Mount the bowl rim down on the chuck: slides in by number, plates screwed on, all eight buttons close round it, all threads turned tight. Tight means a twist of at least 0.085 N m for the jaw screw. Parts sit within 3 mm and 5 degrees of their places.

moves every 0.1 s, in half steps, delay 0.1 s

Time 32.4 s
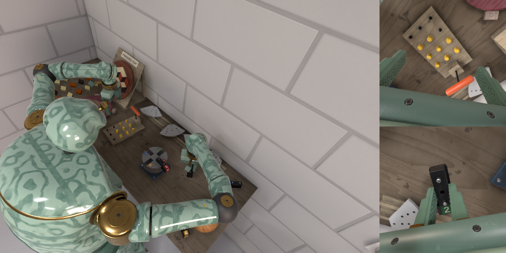C549 R524731383500600500401500514020e545669312 L423705454499600500524500597110e352663455

R441442578500542500500
R439448578500542500500
R437456579502542499500
R435476576503544500500
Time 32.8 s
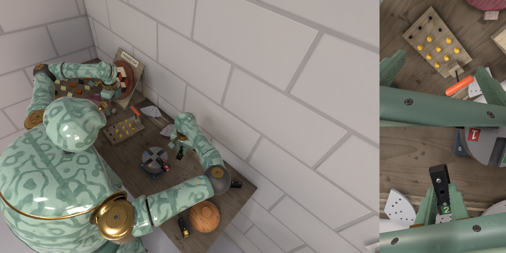C549 R511719400500600499410500544020e539659330 L423705454499600500524500597110e352663455

R436500567503540500500
R455528543501528502500
R473542518501514502500
R488540501
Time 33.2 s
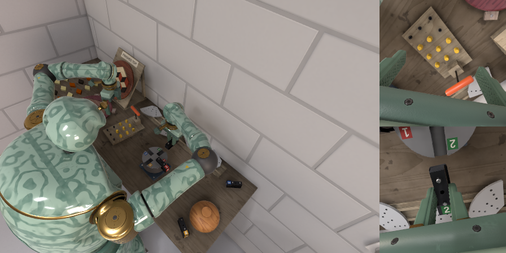C549 R500722412499600500424500565020e529656345 L423705454499600500524500597110e352663455

R495526496 L499498498
R498510497
hold
R500498497
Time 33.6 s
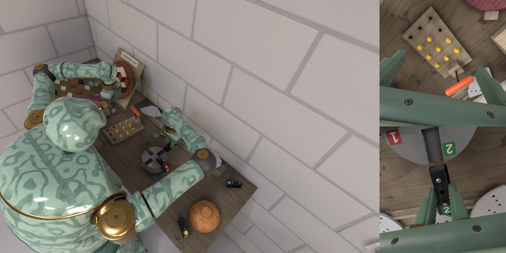C549 R499727412499600500424499565020e529660347 L423705454499600500524500597110e352663455

hold
hold
hold
R498496497500500497500
R496496495
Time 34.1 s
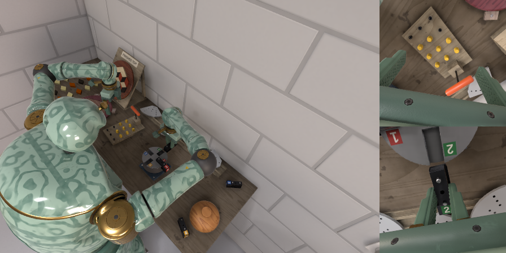C549 R499727412499600500424499565020e529660347 L423705454499600500524500597110e352663455

R494496495
hold
R498498497
R498500497
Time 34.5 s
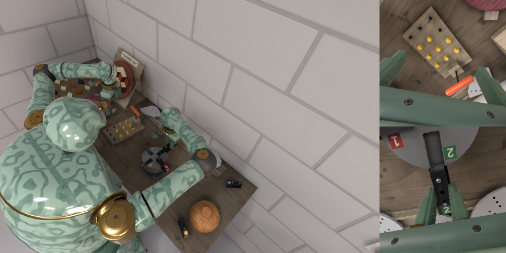C549 R498727411500600500424500565020e529659347 L423705454499600500524500597110e352663455

R496500498
R496500498
R494500499500502500500
hold
R493498498500504500500
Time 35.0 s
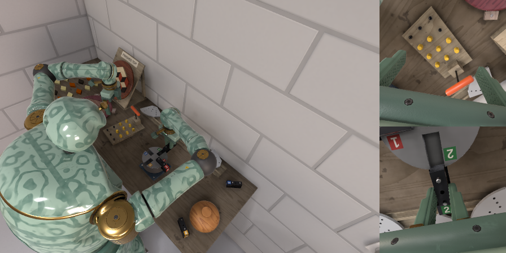C549 R498728411500600500425500566020e529659347 L423705454499600500524500597110e352663455

R496498495500504500500
R495498496
hold
hold
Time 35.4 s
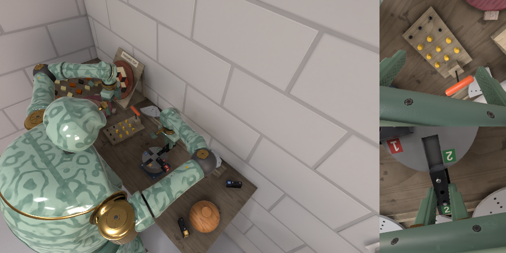C549 R497728410500600500426500567020e529659347 L423705454499600500524500597110e352663455

hold
R487496487500504500500
R479496476500506500500
R474496470
R472496471501502502500
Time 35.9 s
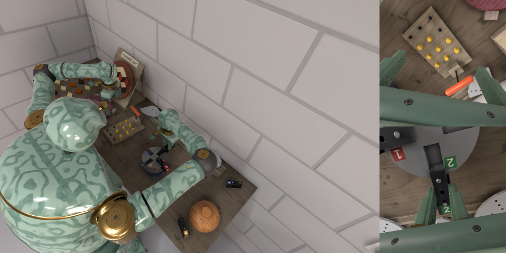C549 R495728408500600499427500569020e529658346 L423705454499600500524500597110e352663455

R479496476
R485496484
R491498492
hold
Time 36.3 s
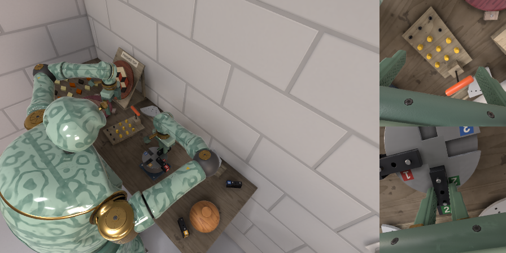C549 R491727403500600500428500569020e530656344 L423705454499600500524500597110e352663455

R496498495498500501500
hold
R499496498500500500500
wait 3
R499496498500500500514
hold
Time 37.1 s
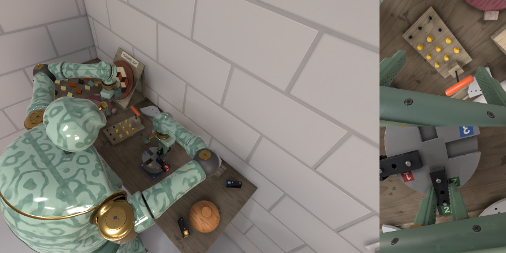C549 R491727403500600500428500569020e530656344 L423705454499600500524500597110e352663455

R499482498
R505466496500498500500
R527456489500480500500
R554458478499460498504
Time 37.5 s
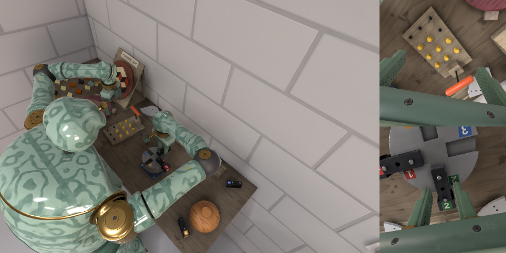C549 R491724403500600501428500569034e530654343 L423705454499600500524500597110e352663455

R581476471499442498500
R597494468500430500500
R603508466498426501500
R605514462499426498500
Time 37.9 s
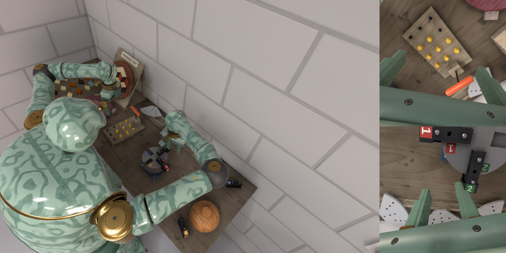C549 R507718398500600501406500535038e538656332 L423705454499600500524500597110e352663455

R605518462499424498500
R603518463499424498500
R603520463499424498500
R604520465500424497500
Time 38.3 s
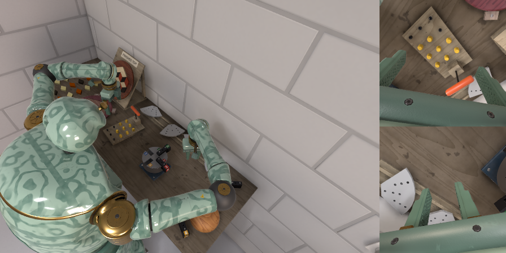C549 R530722390500600500402500480038e543665318 L423705454499600500524500597110e352663455

R604520465502424499500
R603518466500424500500
R603520466499424498500
R602522465500426497500
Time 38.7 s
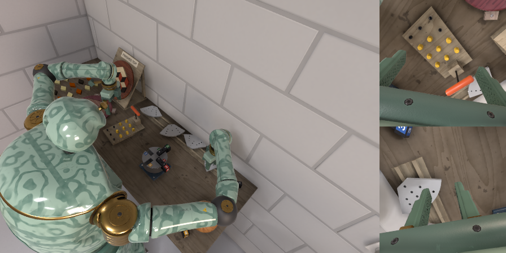C549 R552726382499600500429499430038e545673310 L423705454499600500524500597110e352663455

R602524465502426499500
R597526468502430499500
R579530475500442497500
R559532482500454497500
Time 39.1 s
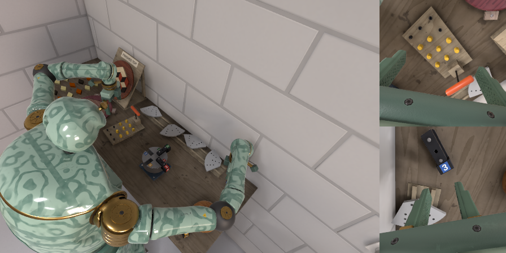C549 R574732375499600500475500403038e544679309 L423705454499600500524500597110e352663455

R535528490500472497500
R516522498500488497500
R504510502
hold
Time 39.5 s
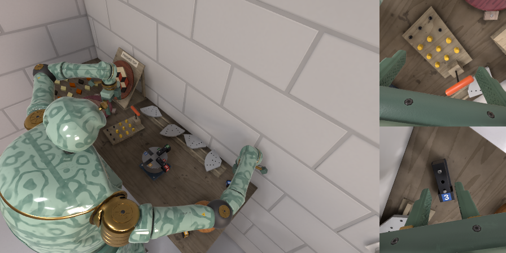C549 R583738372499600499498499400038e543682312 L423705454499600500524500597110e352663455

hold
hold
hold
hold
R499512498
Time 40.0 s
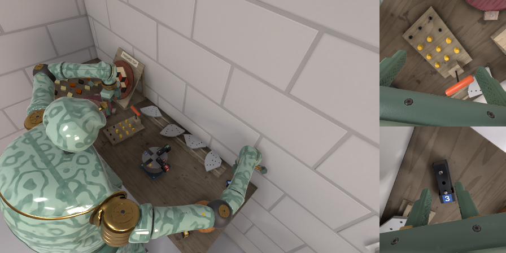C549 R583738372500600500498500400038e543683312 L423705454499600500524500597110e352663455

R499524498
R499528498
R499528498
R498524497
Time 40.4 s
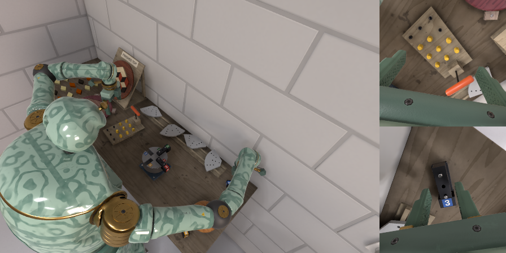C549 R583742372500600500498500400038e543684312 L423705454499600500524500597110e352663455

R499516498
hold
hold
hold
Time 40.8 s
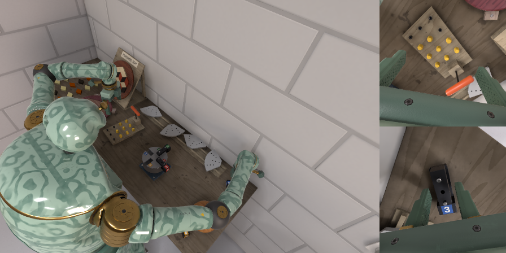C549 R583746372500600500498500400038e542686312 L423705454499600500524500597110e352663455

R499500498500500500462
hold
hold
hold
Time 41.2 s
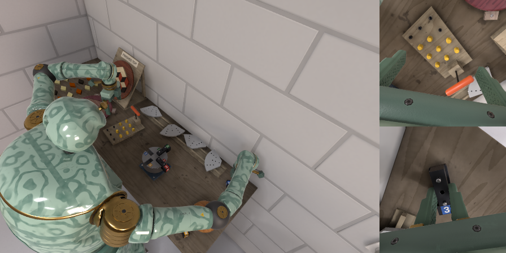C549 R583747372500600500498500400020e542686312 L423705454499600500524500597110e352663455

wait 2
R499480498
R496460501
R480436507500504500500
R458422515501506502500
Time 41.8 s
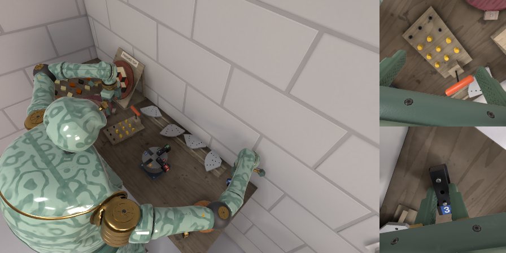C549 R582742372500600499497499400020e543685311 L423705454499600500524500597110e352663455

R431422523501510502500
R410432531500514500500
R397446534500516500500
R390458537501518502500
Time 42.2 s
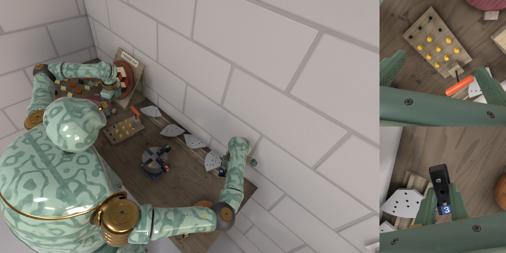C549 R567727377501600500489500401020e544679308 L423705454499600500524500597110e352663455

R390466537500518503500
R387468539498518501500
R387470539500518500500
R385472538501518502500
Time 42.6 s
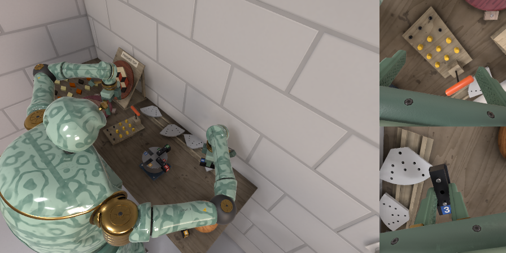C549 R543720385501600500475500403020e545674312 L423705454499600500524500597110e352663455

R387472537500518503500
R388472538498518501500
R387472539500518500500
R385472538501518502500
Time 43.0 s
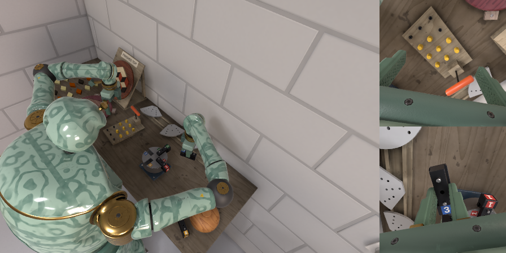C549 R519715393500600499462500407020e542667323 L423705454499600500524500597110e352663455

R387472537501518502500
R388472538500518500500
R388474538500518500500
R387478537501518502500
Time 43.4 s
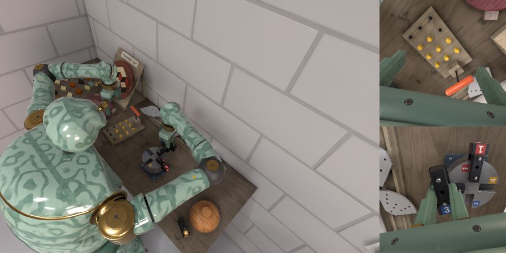C549 R495710402500600500450500413020e535659338 L423705454499600500524500597110e352663455

R387488537501518502500
R390504534501518502500
R404532529500516500500
R421558523501514502500
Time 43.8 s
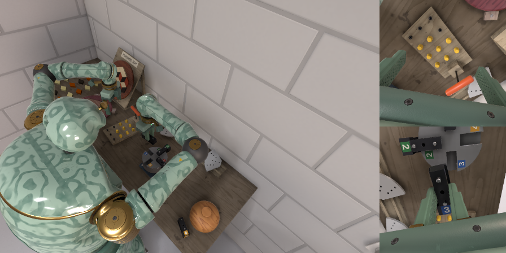C549 R471710409500600500439500421020e521653354 L423705454499600500524500597110e352663455

R453568511501508502500
R481566502501504502500
R498548497
R502530496
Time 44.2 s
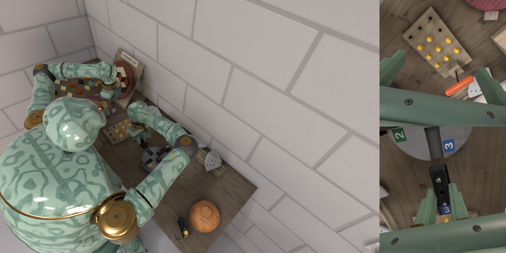C549 R462724411500600500434500425020e514660361 L423705454499600500524500597110e352663455

R502512499
hold
hold
hold
R502496496
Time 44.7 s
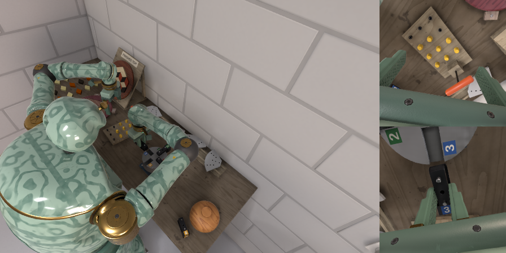C549 R463727411500600500434500425020e514663361 L423705454499600500524500597110e352663455

R505496494
R505498494
R504498495
R502500496
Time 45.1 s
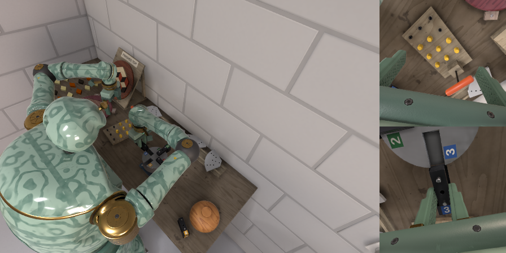C549 R464727410499600500434500425020e515663360 L423705454499600500524500597110e352663455

hold
R502500496
R499500496
hold
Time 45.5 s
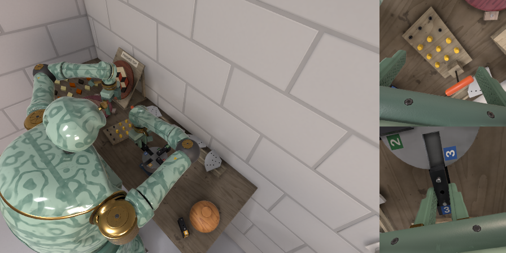C549 R464728410500600500434500425020e516664360 L423705454499600500524500597110e352663455

R500500493500502500500
R502498493500504500500
R504498495500504500500
hold
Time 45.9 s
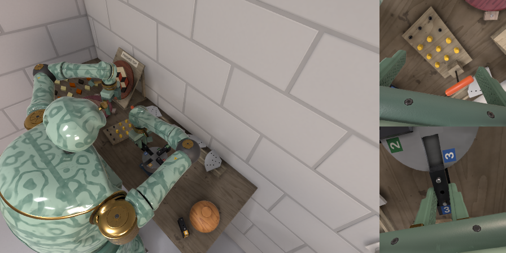C549 R464728409500600500433500426020e516663360 L423705454499600500524500597110e352663455

hold
hold
R511496489500504500500e513506490
R523496480500506500500e524504479
R528496474
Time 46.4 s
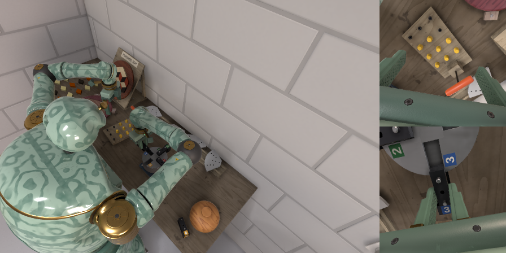C549 R466728408500600500431500427020e517664359 L423705454499600500524500597110e352663455

R528496474500502500500
R523496477
R516496485
R507496492
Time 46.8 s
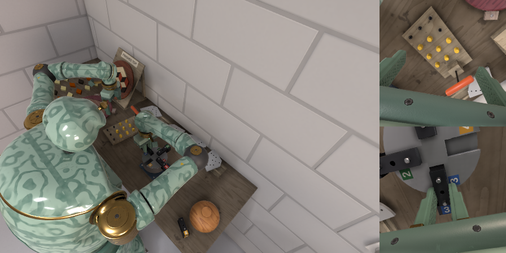C549 R471728403500600500430500428020e523664353 L423705454499600500524500597110e352663455

hold
R502498496
hold
R502500496499500498514
R500500497
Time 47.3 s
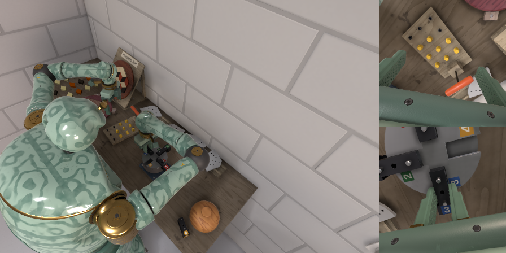C549 R472727403499600500430500428020e524664353 L423705454499600500524500597110e352663455

R500498500
R498486501
R499470498
R499456498
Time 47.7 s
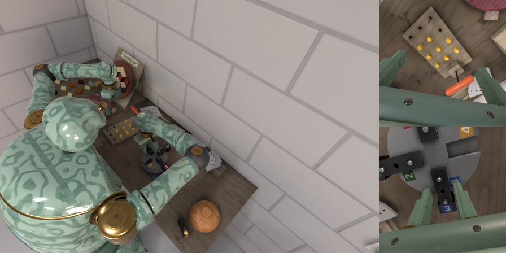C549 R472726403500600500430500428034e524663353 L423705454499600500524500597110e352663455

R499450498
R499458498
R500470500
R500484500
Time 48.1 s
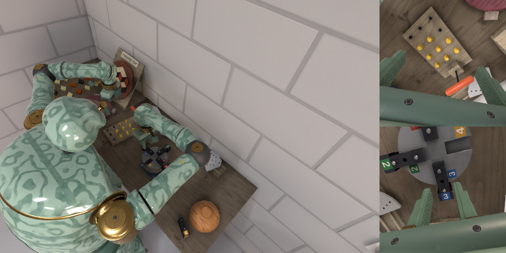C549 R472716403500600500430500428034e523656352 L423705454499600500524500597110e352663455

R499494498
R499498498
hold
B499500500
B491497500
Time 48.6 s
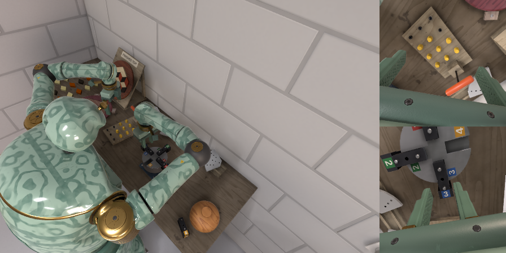C549 R472715403500600500430500428034e523654352 L423705454499600500524500597110e352663455

B476494501
B464491501
B462490501
B471491501
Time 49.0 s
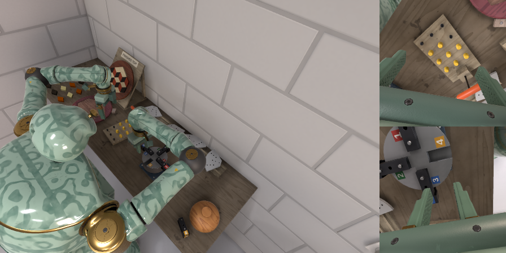C549 R466715393500600500431500428034e519654344 L416705444499600500524500597110e347663447

B486496501
hold
hold
hold
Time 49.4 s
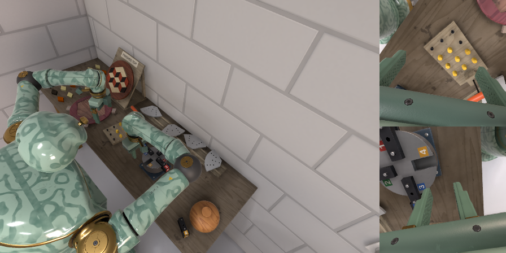C549 R463715388500600500431500428034e515654337 L414705439499600500524500597110e343663439

hold
hold
hold
R512502486500502500504
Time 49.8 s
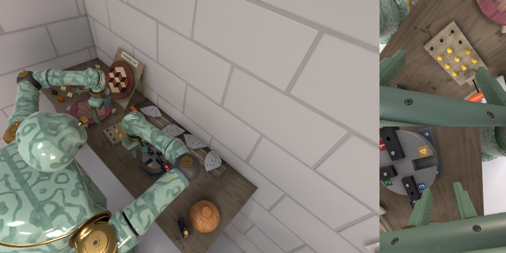C549 R463715388500600500431500428034e515654337 L414705439499600500524500597110e343663440

R524506466500506500500
R541512445500510500500
R555516430500512500500
R568520418500514500500
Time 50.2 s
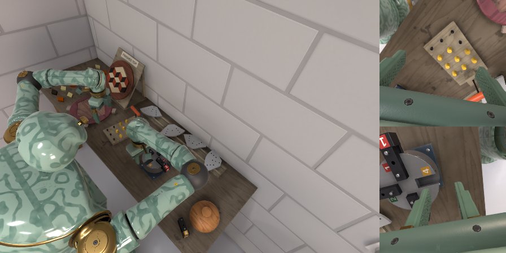C549 R470717380500600500427500432038e520654331 L414705439499600500524500597110e343663440

R573522408500516500500
R575522404498516501500
R577522403497516500500e542522381
R578524405499516498500
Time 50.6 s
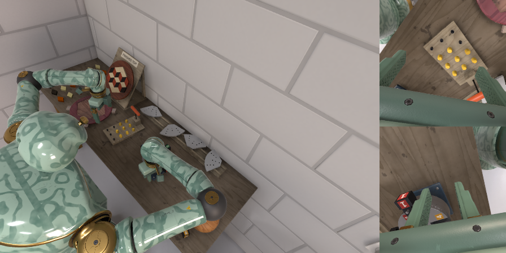C549 R486722360499600501420500440038e533657310 L414705439500600500524500597110e343663440

R576524406499516498500
R575524404497518500500
R575524404497518500500
R575528407500516500500
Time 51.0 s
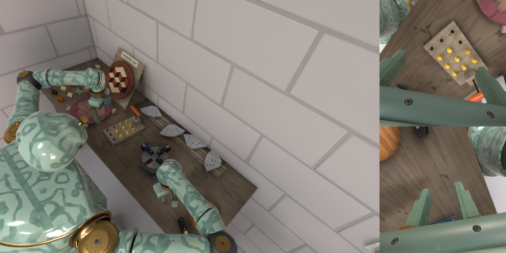C549 R502727340500600500413500451038e538662281 L414705439500600500524500597110e343663440

R570532411499514498500
R558534425499512498500
R546532445499510498500
R530528467
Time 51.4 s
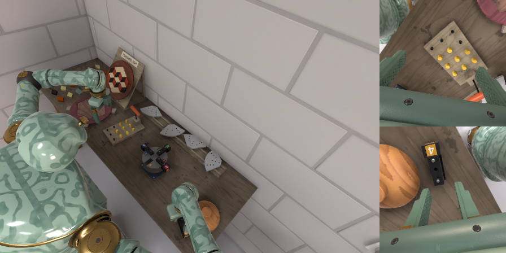C549 R516734323500600500408500460038e532667255 L414705439499600500524500597110e343663440

R513524485
R504514495
R500504497500502500500
hold
